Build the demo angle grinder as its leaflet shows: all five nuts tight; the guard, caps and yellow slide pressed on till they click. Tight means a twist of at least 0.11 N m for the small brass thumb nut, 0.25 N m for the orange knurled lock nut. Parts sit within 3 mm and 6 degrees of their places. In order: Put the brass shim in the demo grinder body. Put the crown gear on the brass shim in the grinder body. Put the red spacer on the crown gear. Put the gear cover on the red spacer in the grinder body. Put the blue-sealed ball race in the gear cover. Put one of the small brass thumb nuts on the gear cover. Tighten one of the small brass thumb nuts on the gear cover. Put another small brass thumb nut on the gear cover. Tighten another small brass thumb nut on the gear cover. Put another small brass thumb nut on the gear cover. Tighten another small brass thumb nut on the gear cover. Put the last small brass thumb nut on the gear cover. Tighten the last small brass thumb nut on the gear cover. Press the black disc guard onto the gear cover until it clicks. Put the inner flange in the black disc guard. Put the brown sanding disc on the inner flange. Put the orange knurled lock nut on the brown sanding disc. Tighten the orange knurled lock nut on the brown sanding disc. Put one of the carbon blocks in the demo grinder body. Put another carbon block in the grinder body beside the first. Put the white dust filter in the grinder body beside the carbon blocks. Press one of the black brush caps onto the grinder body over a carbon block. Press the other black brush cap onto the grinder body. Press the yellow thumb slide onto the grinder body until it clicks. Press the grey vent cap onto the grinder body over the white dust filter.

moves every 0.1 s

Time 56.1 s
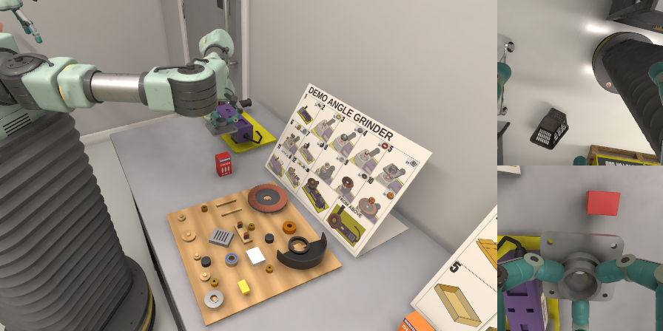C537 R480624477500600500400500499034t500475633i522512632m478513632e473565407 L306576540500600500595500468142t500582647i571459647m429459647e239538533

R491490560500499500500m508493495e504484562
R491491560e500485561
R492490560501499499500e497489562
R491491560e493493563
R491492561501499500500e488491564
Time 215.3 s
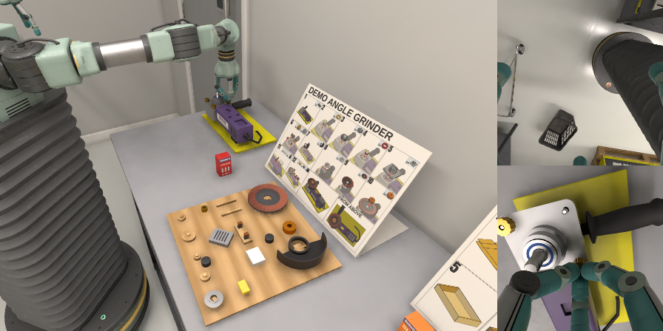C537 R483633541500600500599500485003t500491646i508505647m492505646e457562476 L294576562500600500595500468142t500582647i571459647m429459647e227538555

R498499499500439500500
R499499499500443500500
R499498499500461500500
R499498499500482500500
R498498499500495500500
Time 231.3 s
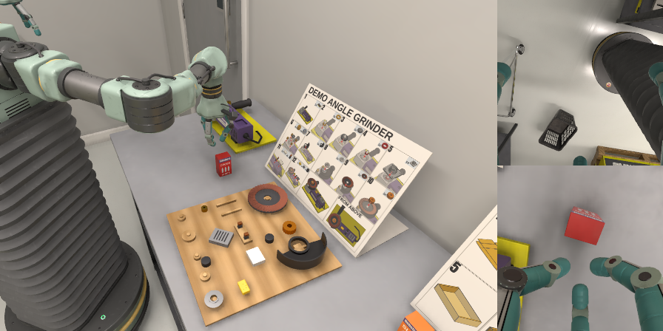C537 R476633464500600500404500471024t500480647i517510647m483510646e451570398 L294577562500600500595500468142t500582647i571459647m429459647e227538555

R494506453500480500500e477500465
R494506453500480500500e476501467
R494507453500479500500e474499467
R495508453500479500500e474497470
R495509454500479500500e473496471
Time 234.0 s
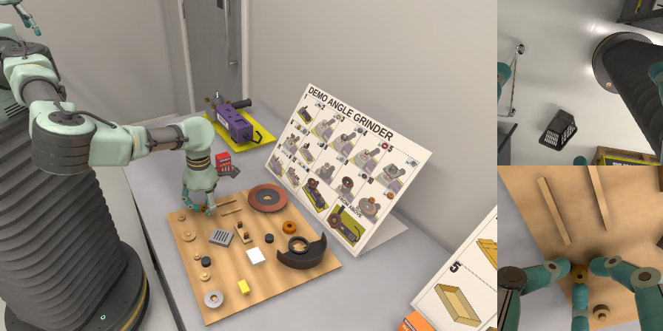C537 R471655414500600500457500410024t500480647i517510647m483510646e423571368 L294577562500600500595500468142t500582647i571459647m429459647e227538555

hold
Rt500505500i495497500m504498500
Rt500505500i495498500m504497500
Rt500501500i495498500m502499500
Rt500503498i496498498m503498498
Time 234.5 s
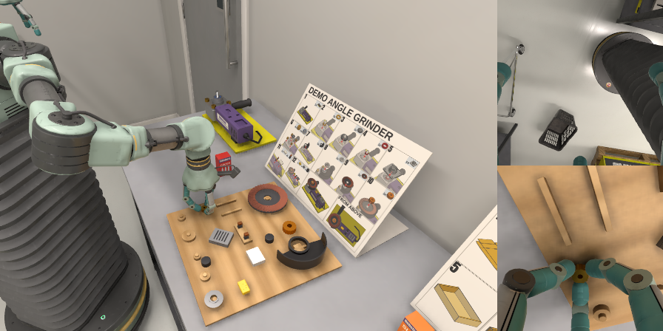C537 R471655414500600500457500410015t500485647i513507648m486508647e423571368 L294577562500600500595500468142t500582647i571459647m429459647e227538555

Rt500506496i492496495m508495495
Rt500510495i489494493m512493493
R499497500t500509496m511494494
R499494500
R499490499
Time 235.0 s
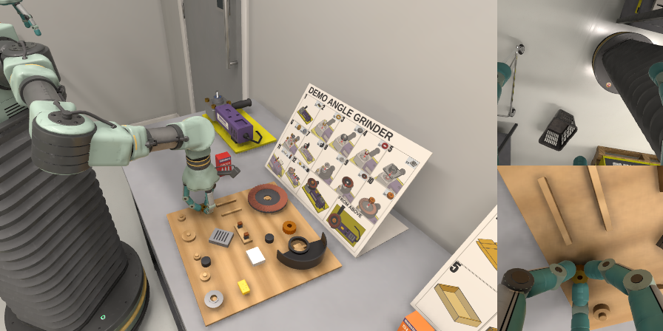C537 R471654414500600500457500410012t500486646i512507646m487508646e423571368 L294577562500600500595500468142t500582647i571459647m429459647e227538555

R499488499
R499485499
R499484499e500495500
R499486499
hold
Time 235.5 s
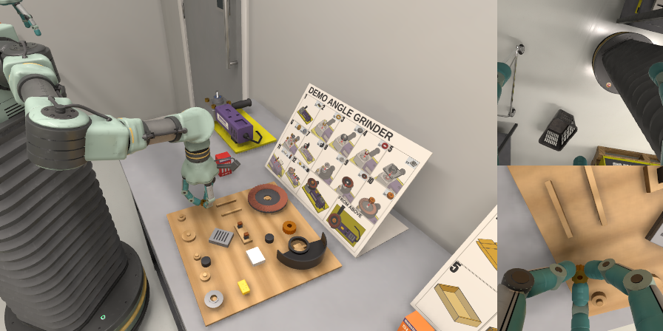C537 R471648414500600500457500410012t500486646i512507646m487508646e422568368 L294577562500600500595500468142t500582647i571459647m429459647e227539555

R498496500
hold
hold
hold
R499485501500494500500
R499471505500488500500
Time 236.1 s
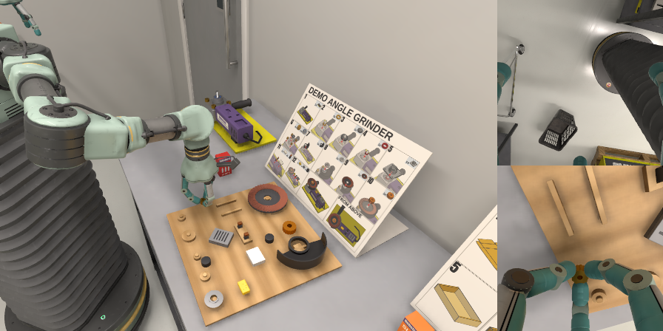C537 R471647414500600500459500409012t500486646i512507646m487508646e422567368 L294577562500600500595500468142t500582647i571459647m429459647e227539555

R500459514500483500500e506476505
R500455523500481500500e511479509
R500457533500479500500
R500462540500478500500
R500468545500478500500
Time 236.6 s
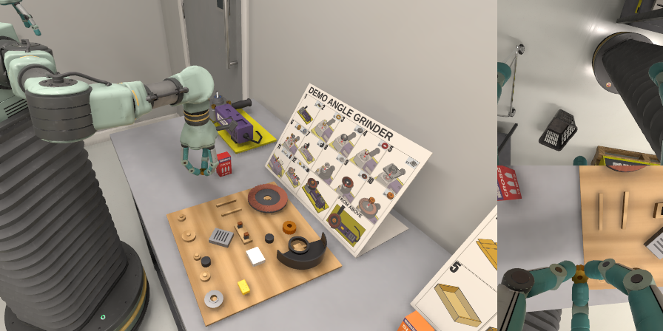C537 R472629424500600500485500401012t500486646i512507646m487508646e428557372 L294577562500600500595500468142t500582647i571459647m429459647e227538555

R500471547500478500500e529490528
R500475549500478500500e530495530
R500479551500478500500e532499534
R501482552500478500500e532501536
R501484553500478500500
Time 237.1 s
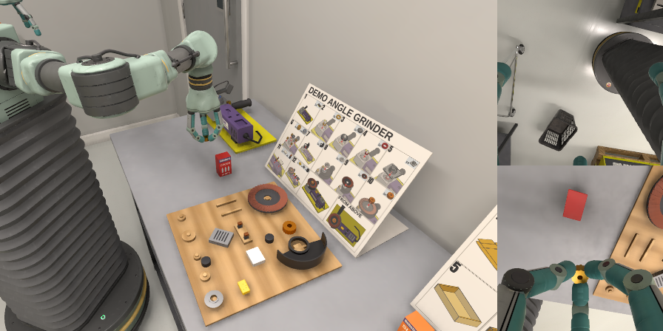C537 R472617450500600500525500403012t500486646i512507646m487508646e441554387 L294577562500600500595500468142t500582647i571459647m429459647e227538555

R501486553500478500500
R500488554500479500500
R500490554501479500500
R500491554501478500500
R500492554500478500500
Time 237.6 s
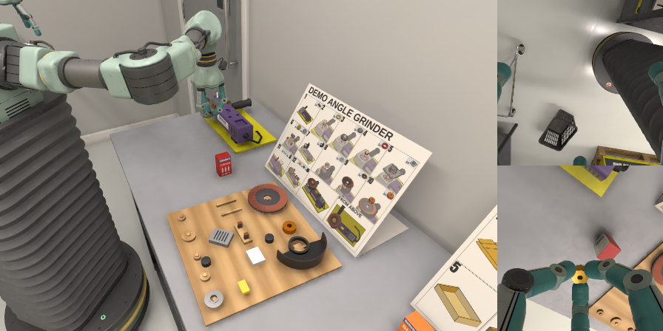C537 R473612476500600500557500418012t500486646i512507646m487508646e455558407 L294577562500600500595500468142t500582647i571459647m429459647e227539555

R500494555500478500500
R500496555500478500500
R501498555501478500500e513528561
R500499555500478500500e508521560
R500499555500478499500e505508560
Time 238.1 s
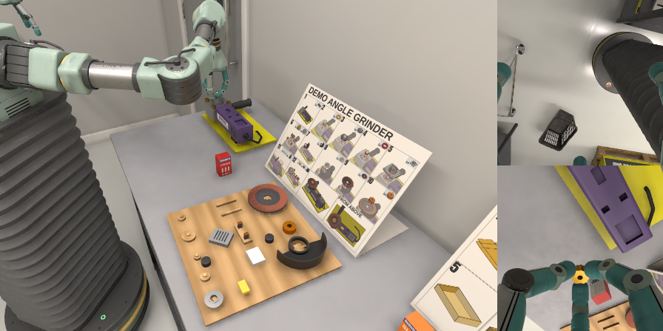C537 R474611502499600500583501444012t500486646i512507646m487508646e462571435 L294576562500600500595500468142t500582647i571459647m429459647e227538555

R500501555500478499500e501502556
R500502554501478499500e499496555
R500504554501479499500
R501508553500479499500
R501509553500478500500
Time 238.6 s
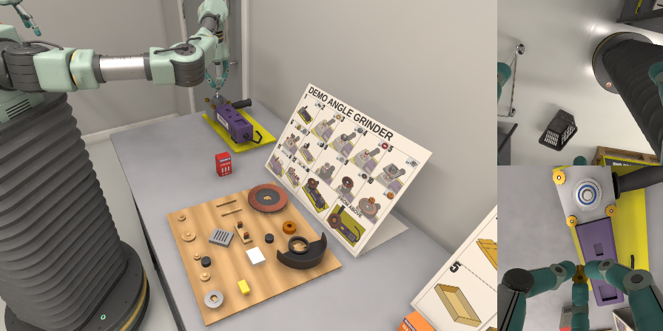C537 R474613528500600499597500476012t500486646i512507646m487508646e461571461 L294577562500600500595500468142t500582647i571459647m429459647e227539554

R500512553501478500500
R500517551501478499500
R500523547501478499500t499507497i490494494m511494494e480499552
R500528538501480499500
R500530527501483499500
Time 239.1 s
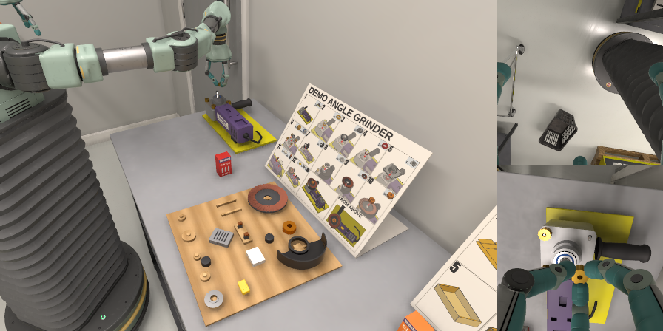C537 R475623552500600499599500511012t500486646i512506646m487508646e453570484 L294577562500600500595500468142t500582647i571459647m429459647e227538554

R499529514501488500500
R499523505
R499513500501498500500
hold
hold
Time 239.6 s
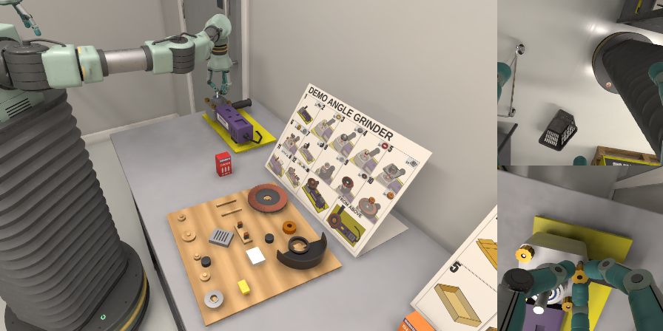C537 R475632556500600500598500522012t500486646i512506646m487508646e451575489 L294577562500600500595500468142t500582647i571459647m429459647e227538554

hold
R499500499
R499502499
R498504499
R498503499
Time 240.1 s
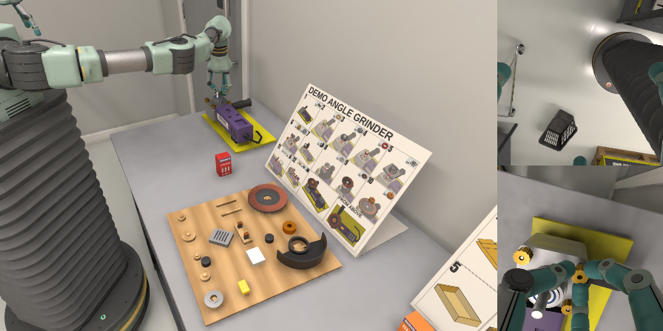C537 R475634556500600500598500522012t500486646i512506646m487508646e450575489 L294577562500600500595500468142t500582647i571459647m429459647e227538555

R498503498
R499503498
hold
hold
hold
R498500499t499510495i487493493m514492492
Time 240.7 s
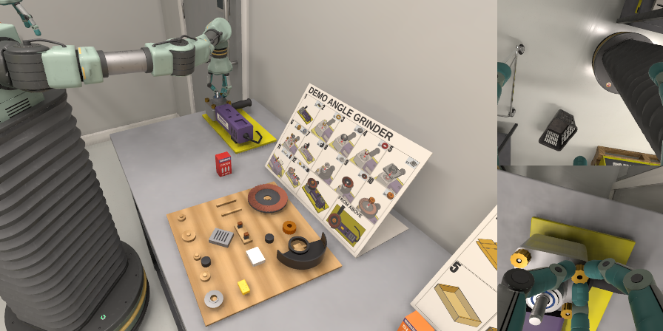C537 R475635555500600500598500522012t500486646i512506646m487508646e450576489 L294577562500600500595500468142t500582647i571459647m429459647e227538555

R499502499t499517491i479488486m522487485
R499502499t499522487i474485480m527484479
R499501498t499517491i479489486m521488486
Rt500505497i493497496m507496496
R499499499t500499500i501501500m499501500
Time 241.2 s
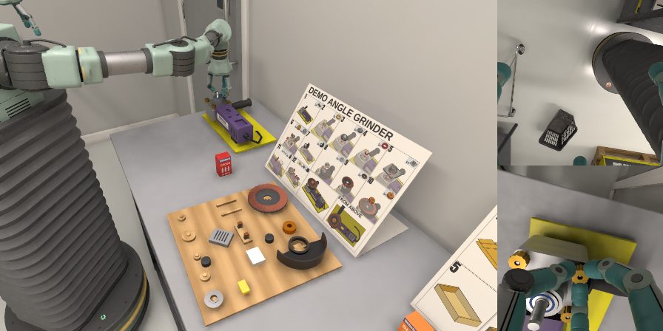C537 R475636555500600500598500522013t500486646i513506646m487507646e450577489 L294577562500600500595500468142t500582647i571459647m429459647e227538555

Rt500497500i502502500m498502500
Rt500496500i503502500m497502500
Rt500496500i503502500m497502500
hold
Rt500498500i502502500
R498497498
